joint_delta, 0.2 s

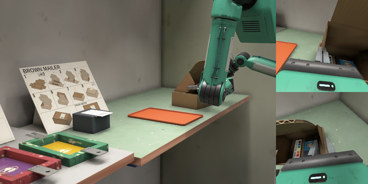R joints -12 17 -16 123 -1 -52 15, 522 -203 138, 80 15 -58, 18 -98 0, 30. L joints 3 11 -60 98 -74 -74 90, 492 22 113, 96 23 -15, 23 -97 3, 2. Torso joints 799. Base. Camera -835 1398 418, 78 -60 -17, -61 -79 0

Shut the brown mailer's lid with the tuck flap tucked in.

R499501501503500497501500 L500499500498499499500502
